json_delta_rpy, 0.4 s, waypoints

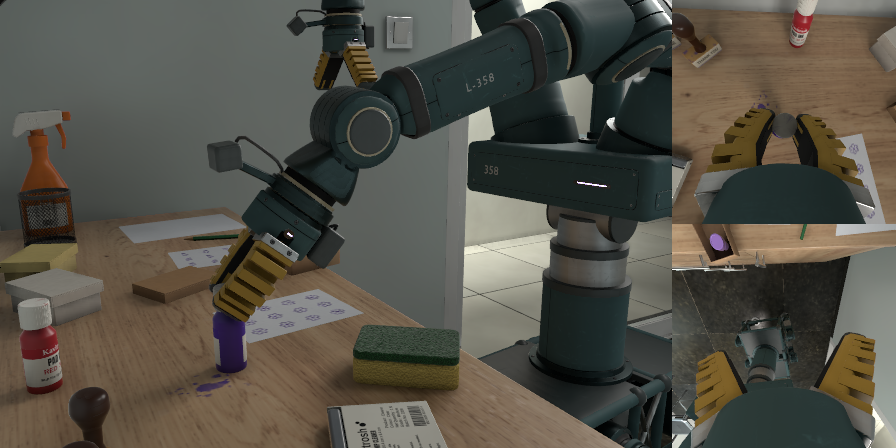R 464 -205 253, 0 0 -100, 0 -100 0, 87. L 855 168 74, 60 -20 -78, -32 -95 0, 23. Camera 1072 672 268, -54 -81 -23, -83 56 -2

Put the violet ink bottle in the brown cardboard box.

{"right": {"position": {"x": 0.1, "y": 0.1, "z": 0.0}}, "left": {"position": {"x": -0.1, "y": -0.1, "z": -0.3}, "grip": 0.19}}
